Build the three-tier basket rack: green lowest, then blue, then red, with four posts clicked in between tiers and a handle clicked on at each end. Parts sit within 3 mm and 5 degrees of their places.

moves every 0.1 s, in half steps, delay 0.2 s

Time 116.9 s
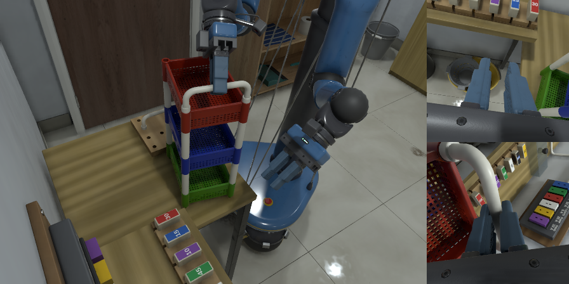C546 R507607389504569427522429433012e524615492 L537645361435564459447500585021e591642455

hold
hold
hold
hold
hold
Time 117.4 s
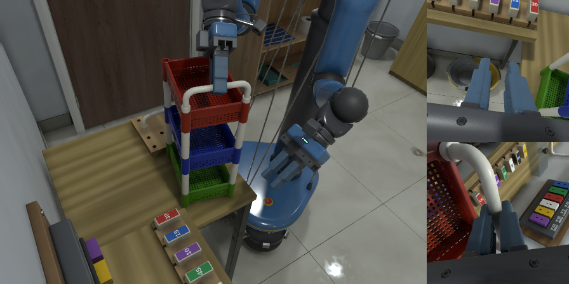C546 R507607389504569428522429433024e524615492 L537645361435564459447500585021e591642455

hold
hold
R497482518500500500505
R492468533
R490470535
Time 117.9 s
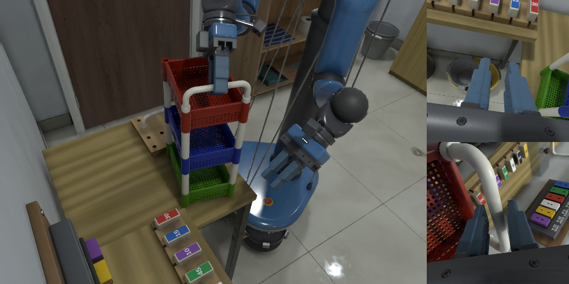C546 R507607389504570428522429433031e523615492 L537645361435564459447500585021e591642455

R488480534
R476484547
R462488566
R453492582499498502500
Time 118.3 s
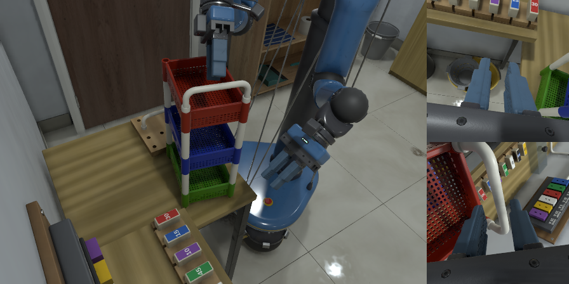C546 R504601398504569428522429433031e521616495 L537645361435564459447500585021e591642455

R449500591499496502500
R450508594498496501500
R450518594498496501500
R452530592497496503500
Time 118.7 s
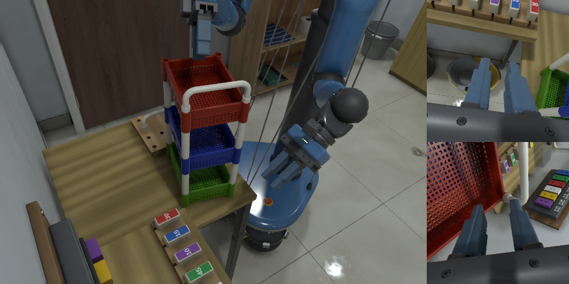C546 R494600416504569427524429434031e515623505 L537645361435564459447500585021e591642455

R456540589497496503500
R458550581498496501500
R459560578498496501500
R461570570497498503500
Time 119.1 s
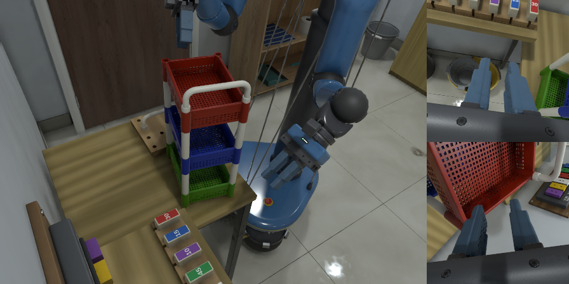C546 R484607436505567426527427437031e514631521 L537645361435564459447500585021e591642455

R461578562497498503500
R463584556497498503500
R465588550
R466590544497500503500
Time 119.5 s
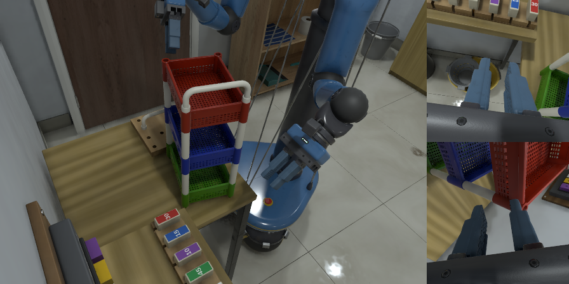C546 R475623451506565424530426439031e520637536 L537645361435564459447500585021e591642455

R467592542497500503500
R469594541497500503500
R469594541497500503500
R472594540499500504500
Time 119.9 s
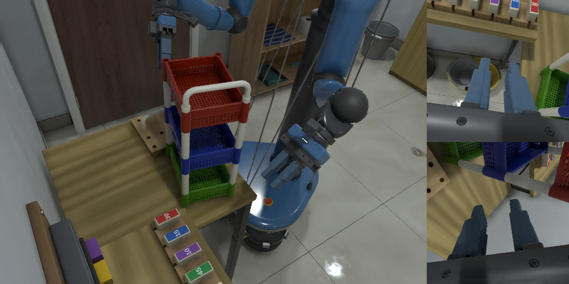C546 R468644461505563423532426441031e528641545 L537645361435564459447500585021e591642455

R474594538499500504500
R478596539497500503500
R481594538
R486586535499500502500
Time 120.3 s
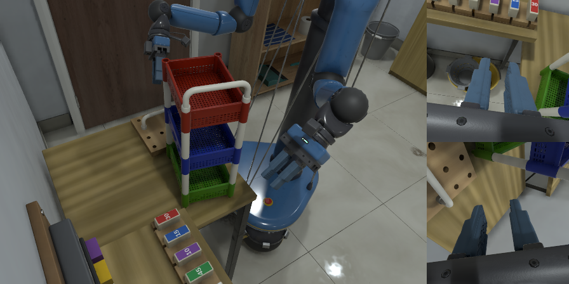C546 R462665470504561421534425443031e532641549 L537645361435564459447500585021e591642455

R489570530499500504500
R493550523
R498534514
R498516506
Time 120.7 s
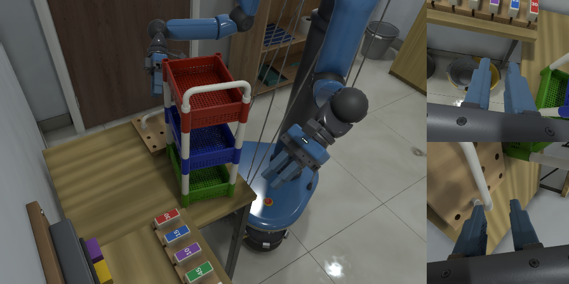C546 R459683478503560420535425445031e533642551 L537645361435564459447500585021e591642455

R499504502
hold
hold
R507508483
R512518466
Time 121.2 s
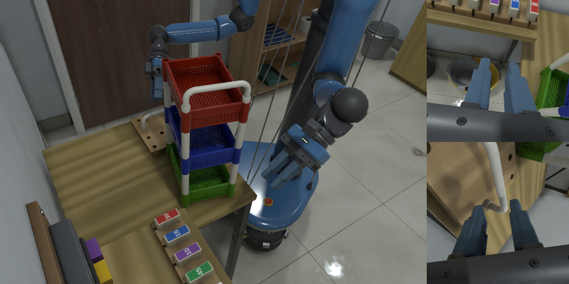C546 R459686479503560420535425444031e533642551 L537645361435564459447500585021e591642455

R516526461
R518530466
R518526474
R514520479
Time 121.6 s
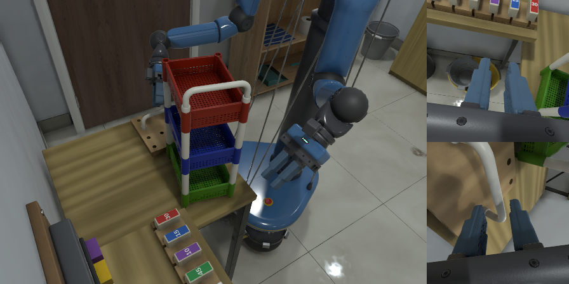C546 R461691472503560420535425444031e532641549 L537645361435564459447500585021e591642455

R509512490
R503502497
hold
hold
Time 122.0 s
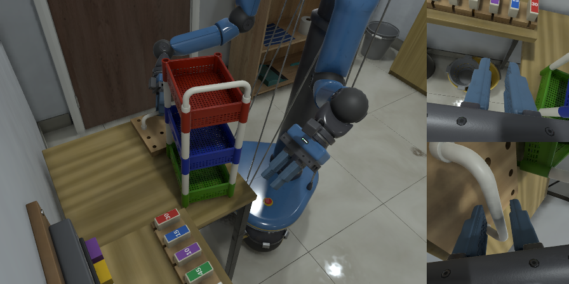C546 R464695468503560420535425444031e533641549 L537645361435564459447500585021e591642455

R499500502501500498469
hold
R500498500
hold
R500500500
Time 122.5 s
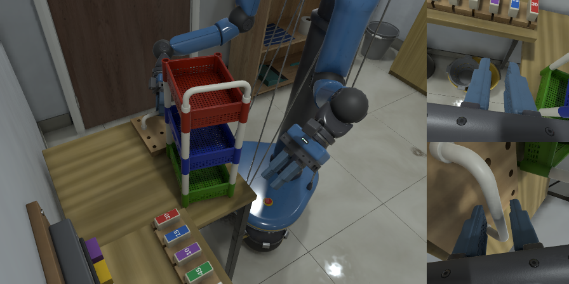C546 R464695468503561420535425444020e532641549 L537645361435564459447500585021e591642455

hold
hold
hold
R500476500
R500448500
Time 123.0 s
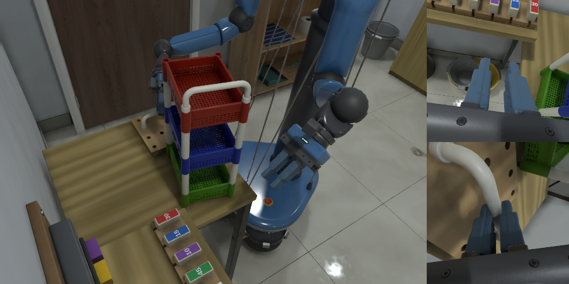C546 R464694468503561420535425444012e532641549 L537645361435564459447500585021e591642455

R502426499500502500500
R506410493498504499500
R512402487498508499500
R518400482500510500500
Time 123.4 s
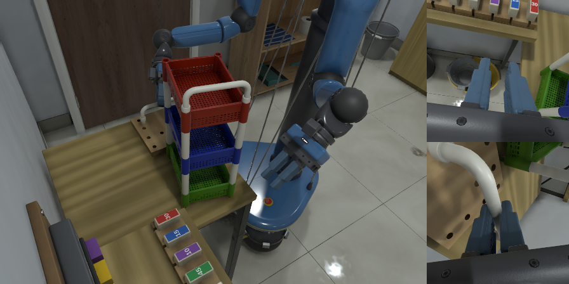C546 R464679468502560420534425443012e535642550 L537645361435564459447500585021e591642455

R523400479500510500500
R526400476498512499500
R523398478498512499500
R520398481500512500500
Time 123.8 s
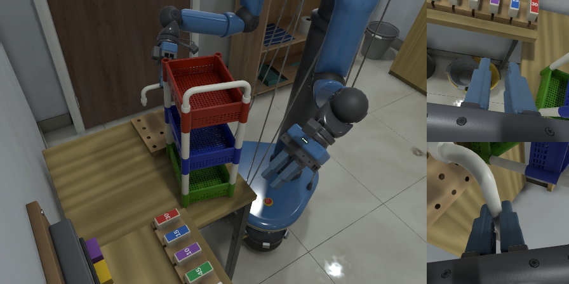C546 R469657463494561421528425441012e538642551 L537645361435564459447500585021e591642455

R520398483500510500500
R518396482498508499500
R516398480498506499500
R519398478500504500500
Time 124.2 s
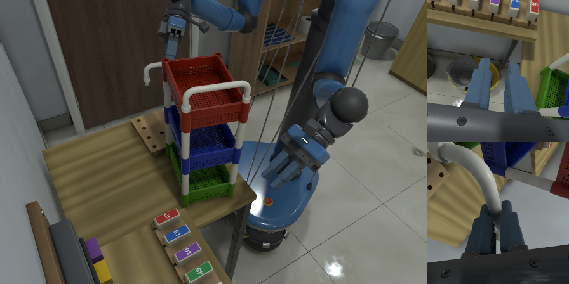C546 R473634459488560421523425439012e534641547 L537645361435564459447500585021e591642455

R522400475
R526402468500502500500
R531410459
R537420450
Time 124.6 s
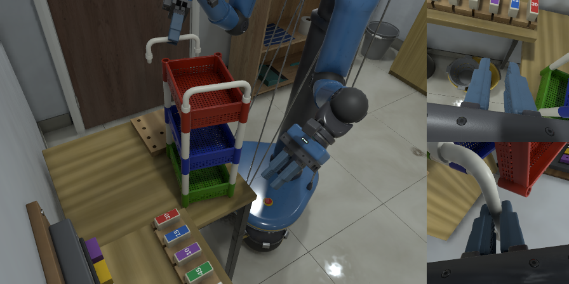C546 R478611454486560422522425438012e523638535 L537645361435564459447500585021e591642455

R543440444500502500500
R546462442
R537484452498502499500
R526496466
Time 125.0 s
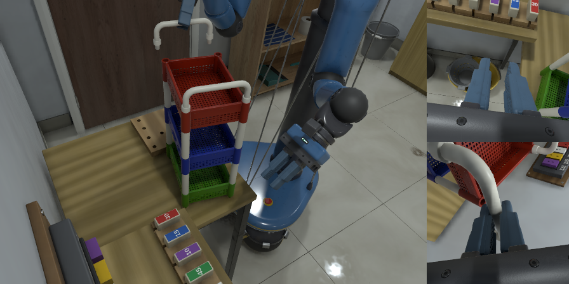C546 R487598442484561422521425437012e519632520 L537645361435564459447500585021e591642455

R513500483
hold
hold
hold
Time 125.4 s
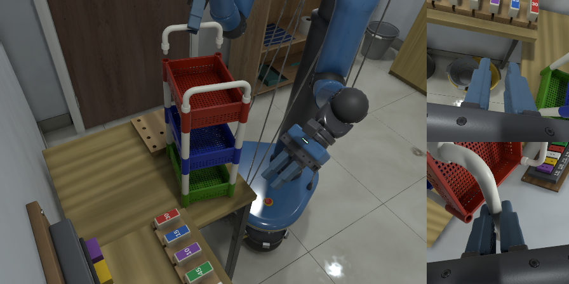C546 R491598437484560422520424438012e521631517 L537645361435564459447500585021e591642455

R500506500504500501500
R502512501506500502500
R502514501
R499516502
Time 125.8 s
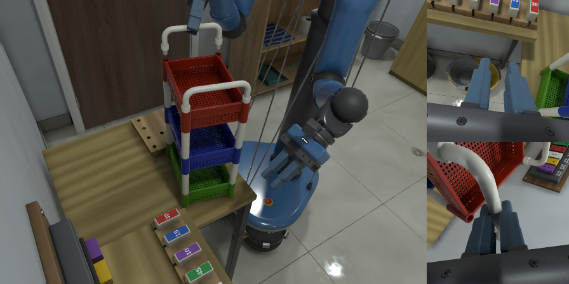C546 R490599437484562423521426436012e521631517 L537645361435564459447500585021e591642455

R499518502
R499520502
R500520500
R500522500
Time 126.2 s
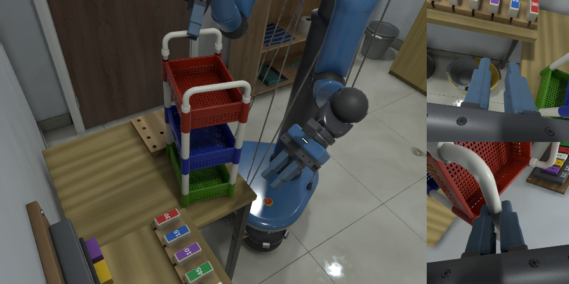C546 R490603437484562423521426436013e523633520 L537645361435564459447500585021e591642455

R500524500
R500524500
R500528500
R500534500
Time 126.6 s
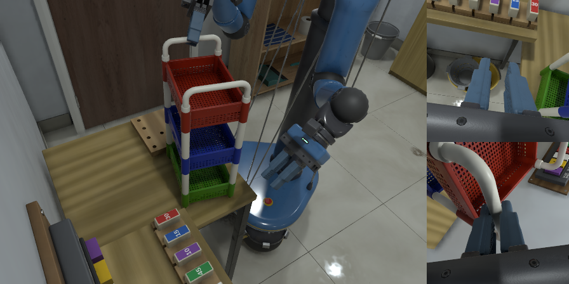C546 R491606437484560422521425437013e525635524 L537644361435564459447500585021e591642455

hold
R499532498
R499520498
R501506498
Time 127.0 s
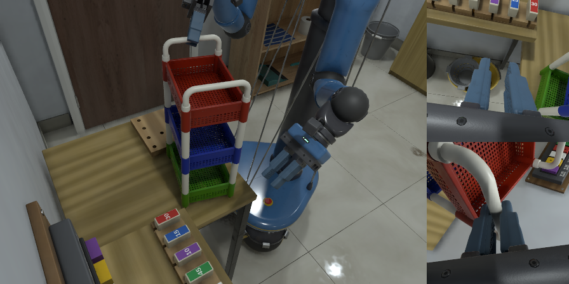C546 R490606437483559421521423439013e525635525 L537645361435564459447500585021e591642455

R501504498
R500502500
hold
hold
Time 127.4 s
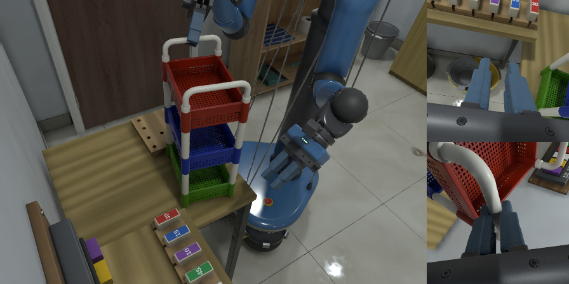C546 R490606437484561422521425437012e524635523 L537645361435564459447500585021e591642455

R500502500502500501514
hold
hold
hold
hold
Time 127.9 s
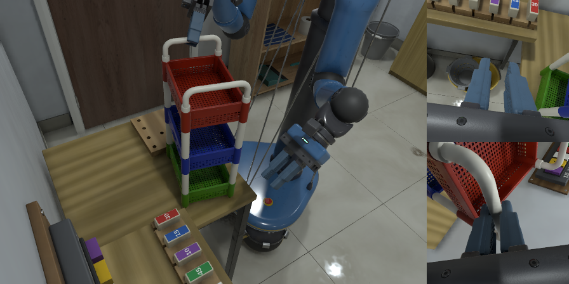C546 R490606437484561423521425437016e524635523 L537645361435564459447500585021e591642455

hold
hold
hold
R499486516500500500512
R499474531
